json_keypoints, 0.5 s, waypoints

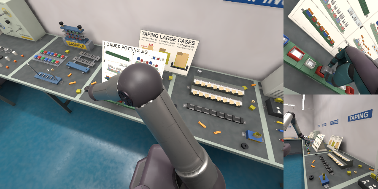R 356 459 67, 2 -17 -99, 100 1 2, 6, tips 15 31 124, 16 61 126, 7 44 68, -10 41 60, -21 40 55. Base. Head 20 57. Camera 7 180 741, 52 18 -84, 34 -94 0
{"arm": {"points": [354.3, 478.8, 185.4, 343.2, 458.5, 67.0, 369.6, 458.7, 67.4], "thumb": [15.4, 31.1, 124.3], "index": [15.7, 60.9, 125.6], "middle": [6.5, 44.2, 68.3], "ring": [-9.7, 41.3, 60.5], "little": [-21.0, 40.3, 54.8]}, "base": [0.0, 0.0, 0.000], "head": [0.345, 0.990]}

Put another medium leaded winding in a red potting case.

{"arm": {"points": [354.7, 458.6, 173.0, 346.0, 456.7, 52.9, 366.0, 456.9, 53.1], "thumb": [15.9, 35.7, 123.6], "index": [15.8, 57.7, 125.7], "middle": [6.4, 44.1, 68.5], "ring": [-9.8, 40.4, 61.7], "little": [-20.7, 40.3, 54.7]}, "base": [0.1, 0.1, 0.000], "head": [0.343, 0.990]}
